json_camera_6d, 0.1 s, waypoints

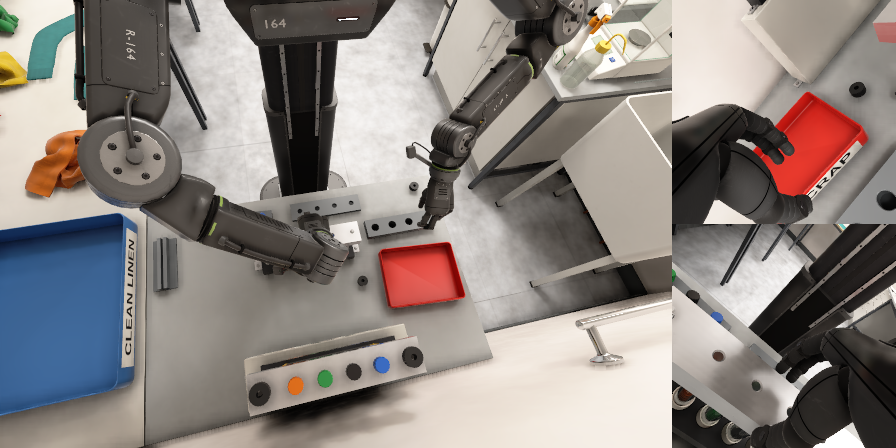R -66 34 699, -8 36 93, -19 -92 34, 51, tips 13 8 105, 20 71 106, 6 71 105, -8 36 47, -17 32 45. L 215 -24 751, -8 37 93, 2 -93 37, 37, tips 12 -15 104, 20 -64 106, 6 -64 106, -8 -34 55, -18 -32 50. Base. Camera 829, 8 -36 -93
{"right": {"position": [-0.066, 0.034, 0.699], "rotation": [-0.978, 0.154, -0.139, -0.193, -0.919, 0.345], "gripper": 0.051, "thumb": [0.013, 0.008, 0.105], "index": [0.020, 0.071, 0.106], "middle": [0.006, 0.071, 0.105], "ring": [-0.008, 0.036, 0.047], "little": [-0.017, 0.032, 0.045]}, "left": {"position": [0.215, -0.024, 0.751], "rotation": [-0.996, -0.052, -0.065, 0.025, -0.928, 0.371], "gripper": 0.037, "thumb": [0.012, -0.015, 0.104], "index": [0.020, -0.064, 0.106], "middle": [0.006, -0.064, 0.106], "ring": [-0.008, -0.034, 0.055], "little": [-0.018, -0.032, 0.050]}, "base": [0.000, 0.000, 0.000]}

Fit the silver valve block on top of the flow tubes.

{"right": {"position": [-0.069, 0.029, 0.679], "rotation": [-0.997, -0.004, -0.080, -0.025, -0.931, 0.363], "gripper": 0.064, "thumb": [0.013, 0.001, 0.104], "index": [0.020, 0.077, 0.106], "middle": [0.006, 0.077, 0.105], "ring": [-0.008, 0.035, 0.050], "little": [-0.017, 0.032, 0.048]}, "left": {"position": [0.231, -0.076, 0.804], "rotation": [-0.994, -0.093, -0.050, 0.069, -0.927, 0.368], "gripper": 0.037, "thumb": [0.013, -0.015, 0.104], "index": [0.019, -0.064, 0.106], "middle": [0.005, -0.064, 0.105], "ring": [-0.008, -0.035, 0.054], "little": [-0.018, -0.032, 0.049]}, "base": [0.001, 0.000, 0.001]}
